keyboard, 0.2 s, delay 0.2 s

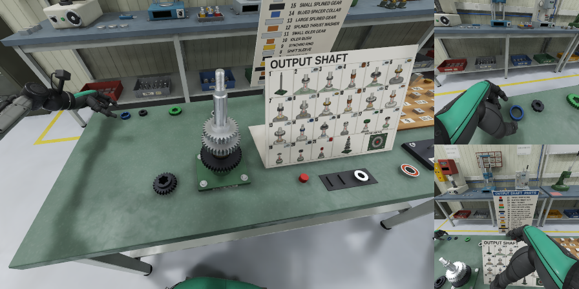R 300 -29 279, -61 79 7, 11 0 99, 96, tips 15 -12 123, 21 106 124, 4 106 125, -13 107 122, -28 104 102. L -417 390 538, 59 79 14, 24 -1 -97, 31, tips 15 -15 124, 15 -78 126, 6 -44 75, -10 -40 66, -21 -39 60. Base. Camera 432, -2 75 66, 100 3 0

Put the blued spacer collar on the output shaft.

L> d10 f9 w2 i1 z3
